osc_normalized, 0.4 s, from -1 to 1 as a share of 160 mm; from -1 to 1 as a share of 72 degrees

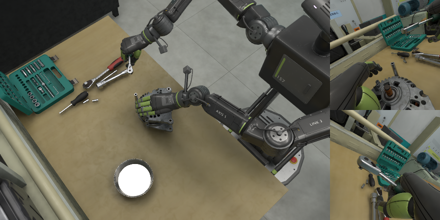R 472 -524 915, 29 -9 -95, 86 -41 30, 0, tips 29 51 118, 20 40 62, 5 41 64, -10 37 58, -21 32 53. L 496 -324 875, 5 -42 -90, -85 45 -26, 96, tips 16 24 117, 21 -117 117, 4 -117 118, -13 -118 115, -29 -115 94. Camera 855 181 1968, -30 -37 -88, -76 65 -1

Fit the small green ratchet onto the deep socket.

[0.000, 0.000, 0.000, 0.000, 0.000, 0.000, 1.00, 0.000, 0.000, 0.000, 0.000, 0.000, 0.000, 0.000, 0.000, 0.000, 0.000, 0.000, 0.000, 0.000, 0.000, 0.000, 0.056, 0.047, -0.020, -0.010, 0.055, -0.054, -1.00, -0.009, -0.001, 0.000, 0.000, 0.000, 0.000, 0.000, 0.000, 0.000, 0.000, 0.000, 0.000, 0.000, 0.000, 0.000]
